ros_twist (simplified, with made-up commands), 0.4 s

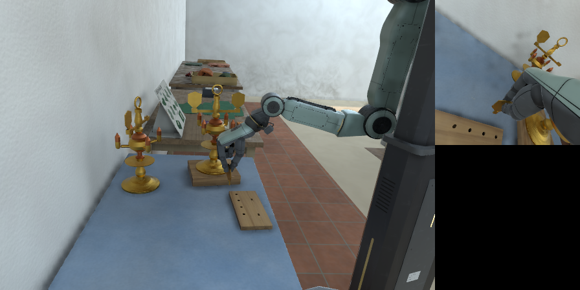R 242 448 151, 0 2 -100, 39 92 2, 0, tips 17 47 148, 23 62 150, 8 52 77, -13 50 69. Base. Camera -674 830 602, 88 -33 -35, -33 -94 5

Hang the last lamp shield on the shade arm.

twist: {linear: {x: 0.163, y: 0.123, z: 0.104}, angular: {x: -0.02, y: 0.00, z: -0.09}}
gripper: {position: 0.000}
thumb: {thumb_x: 0.003, thumb_y: 0.000, thumb_z: 0.002}
index: {index_x: 0.000, index_y: 0.000, index_z: 0.000}
middle: {middle_x: 0.000, middle_y: 0.002, middle_z: -0.001}
ring: {ring_x: 0.000, ring_y: 0.000, ring_z: 0.000}
cmd_vel: {linear: {x: 0.000, y: 0.000}, angular: {z: 0.000}}
